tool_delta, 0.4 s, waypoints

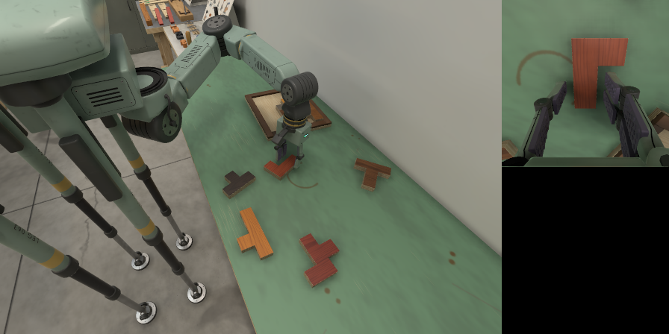R 111 553 524, 0 100 0, -73 0 68, 52. Base. Camera 598, -2 75 66, 100 2 0

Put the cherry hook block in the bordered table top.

R500500514500500500500
